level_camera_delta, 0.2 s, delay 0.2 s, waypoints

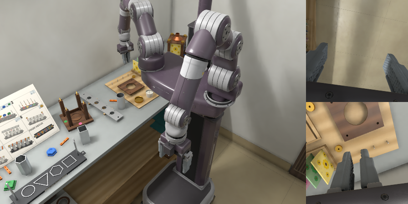R -183 913 1486, -1 100 -1, -84 -1 -55, 16. L 68 775 584, 0 100 0, 75 0 -66, 94. Base. Camera 1108, -1 65 76, 100 1 0

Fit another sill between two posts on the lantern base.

R542501542500477499500 L500500500 B501500500
